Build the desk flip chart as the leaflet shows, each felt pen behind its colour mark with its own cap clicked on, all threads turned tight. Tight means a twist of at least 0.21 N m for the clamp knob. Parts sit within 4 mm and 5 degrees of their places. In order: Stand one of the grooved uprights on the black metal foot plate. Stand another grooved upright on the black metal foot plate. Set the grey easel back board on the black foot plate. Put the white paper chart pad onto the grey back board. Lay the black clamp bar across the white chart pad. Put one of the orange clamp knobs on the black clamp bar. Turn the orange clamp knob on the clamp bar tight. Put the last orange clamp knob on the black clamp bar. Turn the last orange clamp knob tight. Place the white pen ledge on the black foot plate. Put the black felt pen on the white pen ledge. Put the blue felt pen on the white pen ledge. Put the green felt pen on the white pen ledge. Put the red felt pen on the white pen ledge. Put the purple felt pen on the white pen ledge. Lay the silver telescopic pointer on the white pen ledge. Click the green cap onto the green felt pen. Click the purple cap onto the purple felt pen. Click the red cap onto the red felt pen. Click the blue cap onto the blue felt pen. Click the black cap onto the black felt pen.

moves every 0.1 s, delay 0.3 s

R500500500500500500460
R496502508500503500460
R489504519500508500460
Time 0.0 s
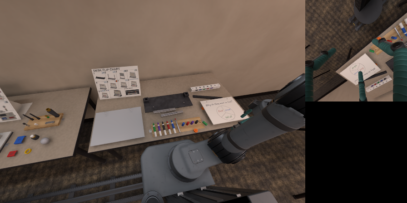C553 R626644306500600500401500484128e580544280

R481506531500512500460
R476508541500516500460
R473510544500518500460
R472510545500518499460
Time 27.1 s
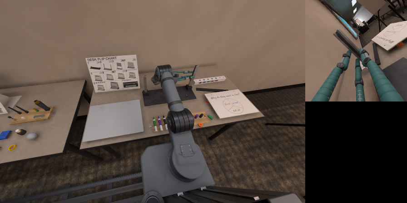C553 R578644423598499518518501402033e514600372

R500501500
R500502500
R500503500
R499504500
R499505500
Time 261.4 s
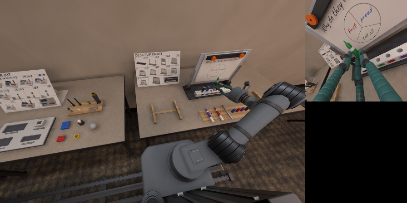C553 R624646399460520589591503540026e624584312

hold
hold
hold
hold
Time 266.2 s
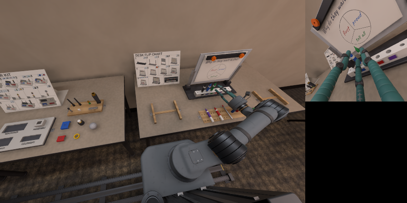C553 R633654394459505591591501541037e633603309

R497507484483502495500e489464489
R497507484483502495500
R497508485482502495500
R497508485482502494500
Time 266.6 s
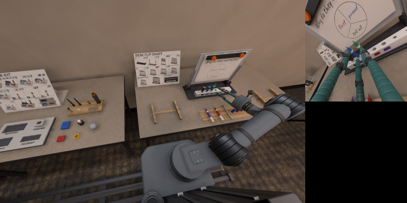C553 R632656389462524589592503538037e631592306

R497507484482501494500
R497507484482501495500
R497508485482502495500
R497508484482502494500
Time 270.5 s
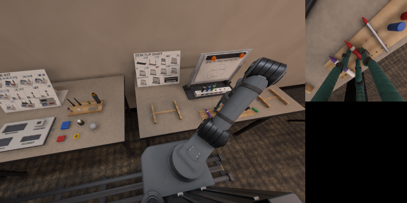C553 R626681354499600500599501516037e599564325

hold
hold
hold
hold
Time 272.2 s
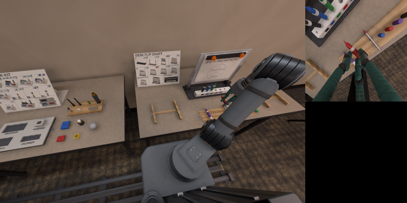C553 R628651361496598520599501516026e592553311

R506497523520500503500
R505497522519500503500
R506497522519501503500
R506497523519501503500
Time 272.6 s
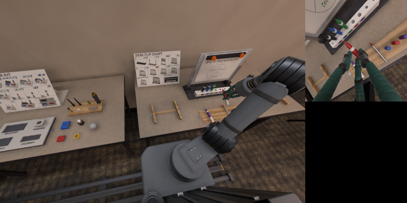C553 R630648372491589545599501517026e597554306

R506497523519500503500
R505497522519500503500
R506496522520501504500
R506496522520501504500
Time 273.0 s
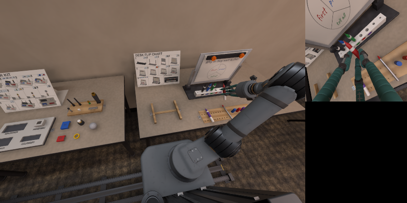C553 R632647382487572568598501517026e604557304

R506496522519501503500
R506497522519501503500
R506499522519500503500
R506502521519500503500
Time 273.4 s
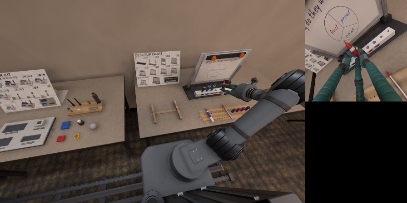C553 R634645391485552584598501517026e610563305

R506509521519501503500
R506517521518501503500
R505523519516501503500
R503523515513501503500
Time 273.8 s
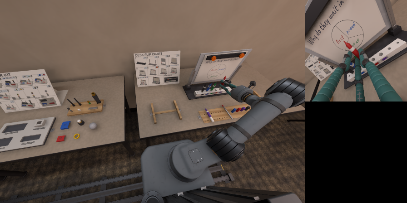C553 R636645400483526595598500518026e620575310

R502515508508501502500
hold
hold
hold
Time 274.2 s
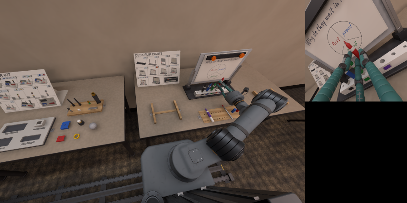C553 R638654407483503598598501517026e627600317

hold
hold
hold
R500504500
R500507500
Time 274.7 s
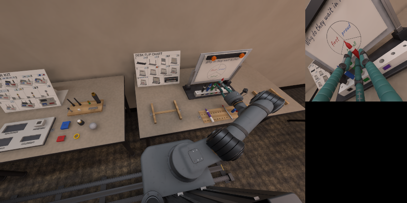C553 R638654408483504598599501517026e628600318

R500508500
R501507500
R501506500
R500505500
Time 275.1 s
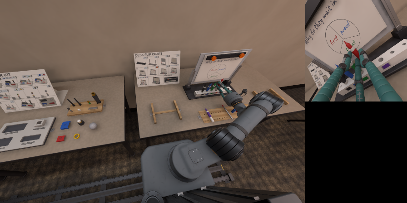C553 R638656408483504598599501517026e628602318

R500504500
R500505500
hold
hold
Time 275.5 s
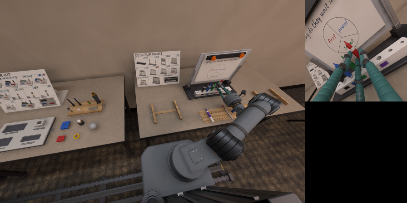C553 R638659408483504598599501517026e628605318

hold
R500505500
R500511500
R500513500
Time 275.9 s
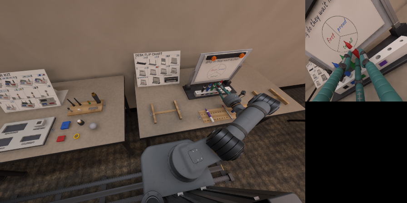C553 R638660408483504598599501517026e628605318

R499512500
R499507500
hold
hold
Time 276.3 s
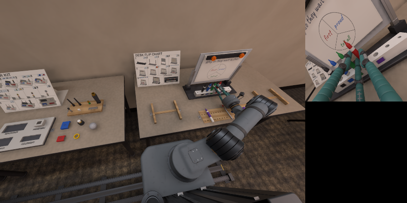C553 R638664407483503598599501517026e629610318

R500500500500500500511
hold
R500500500
hold
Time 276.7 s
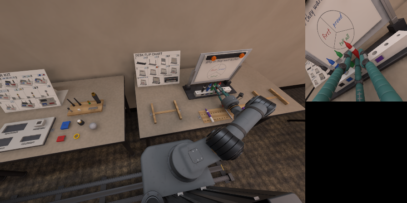C553 R638665408483504599599500517028e629610319

hold
hold
R502486489e502487488
R504473478
R505471474
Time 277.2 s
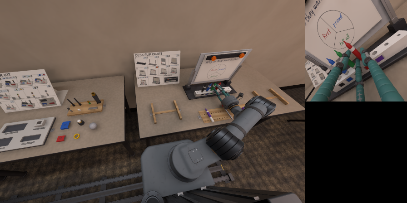C553 R638665408483503599599500517037e629610319

R502478479499499500500
R498488485496499499500
R495496486493499498500
R491502486489499498500
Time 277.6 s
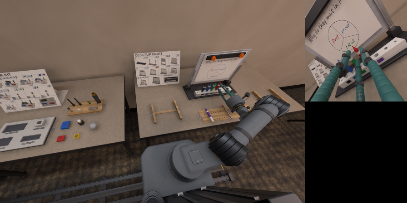C553 R640654398484505599599501516037e630598310

R488506485485499498500
R486507483483499497500
R486508482482500497500
R486508482482500497500
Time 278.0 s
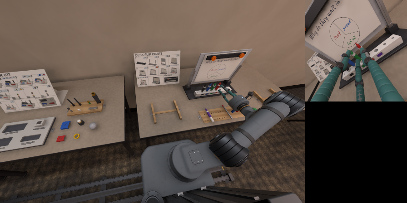C553 R636655392484521596599500517037e627586307

R486508482482499497500
R486508482481499497500
R486508481481499497500
R486508481482500497500
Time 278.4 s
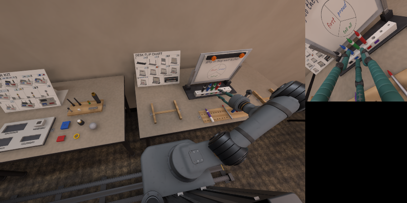C553 R630658384485546587599500516037e619571304

R486508481482500497500
R486508482481499497500
R487508482481499497500
R486507481482500497500
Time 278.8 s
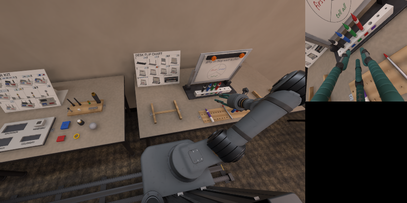C553 R624662375488569571599501516037e608561304

R486507481482500497500
R486507481481500497500
R486508482481500497500
R487508481481500497500
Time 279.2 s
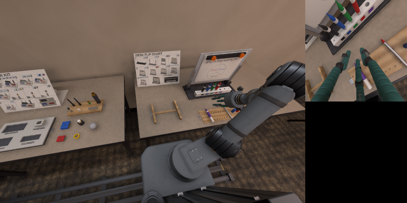C553 R618665367491586550599501516037e598554306

R486507481481500497500
R486507480481500497500
R487507481481499497500
R489506483483500497500
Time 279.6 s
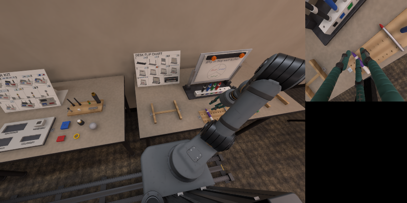C553 R612667359494596529599501516037e591552310

R492504487487500497500
R495502492492500498500
hold
hold
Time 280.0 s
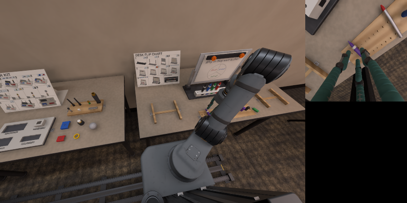C553 R607670351499600503599501516037e583552318

hold
hold
hold
hold
R500511500
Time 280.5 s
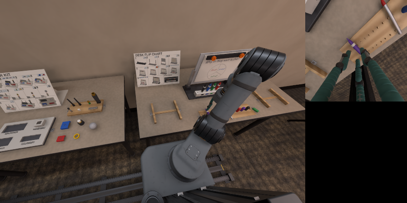C553 R606670350500600500599500516037e582552320

R499522500
R499525501
R500522501
R501514499
R501505499
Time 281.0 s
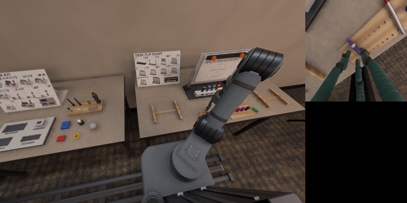C553 R606676350499600500599501516037e585556324

hold
hold
hold
R500500500500500500488
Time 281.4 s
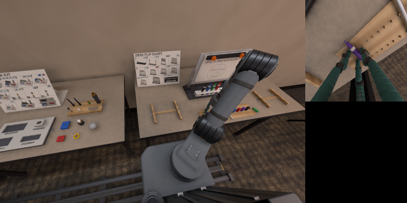C553 R606681350499600500599501516037e587558326

hold
hold
hold
hold
hold
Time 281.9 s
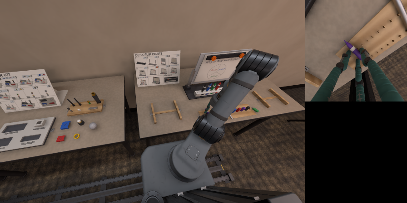C553 R606681350500600500599500516031e587558326

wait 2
R499495500
R499488500500499501490
R499476500501499500472
R500466501
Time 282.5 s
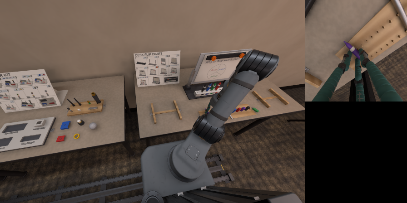C553 R607681350500600500599500515028e587558326

R499464500
R500466501e489488482
R500479500499500501500
R500493499
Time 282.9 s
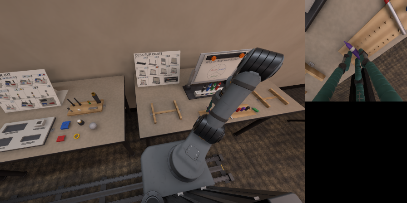C553 R606670350500600501599500516026e581551319

hold
R500500501
hold
B500493500
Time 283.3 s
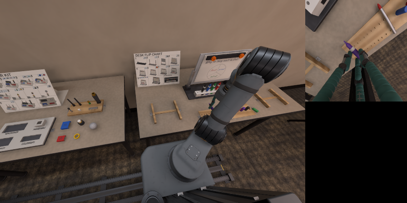C553 R606663350499600500599501516026e580550316

B500479500
B500464500
B500452499
B500445499
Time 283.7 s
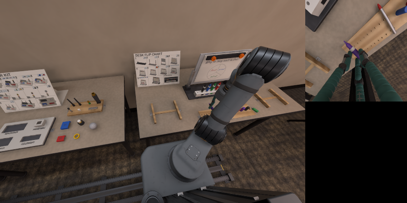C553 R607663351499600500599501516026e580550316

B500442499
B500445499
B500451499
B500462500
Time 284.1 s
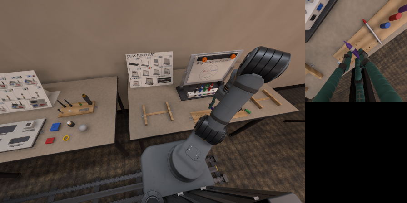C553 R606663350499600500599501516026e580550316

B500475500
B500490500
hold
hold
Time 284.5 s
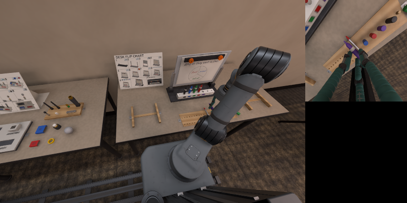C553 R606663350498600500599502516026e579550316

R500500500500500499500
hold
hold
hold
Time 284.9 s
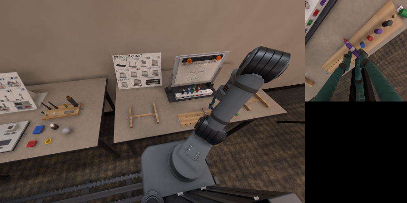C553 R606663351499600500599501516026e580550316

R500496505504499502500
R500492511508497504500
R500489516512496506500
R499488520515496507500
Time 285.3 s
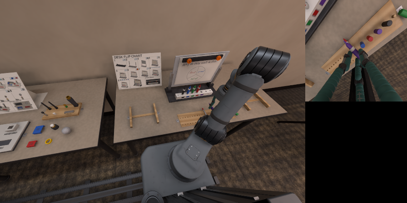C553 R606663351499600501599501516026e580550315

R499487522517496508500
R500488522518495509500
R500489521518495509500
R500490522518495508500
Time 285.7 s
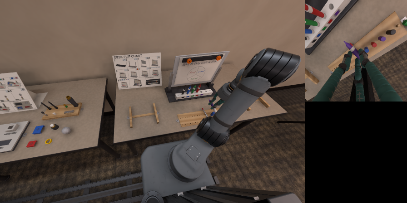C553 R606658358490598519597505523026e583549309

R499491522517495508500
R499492522517495508500
R500493522518496508500
R500495521518496508500
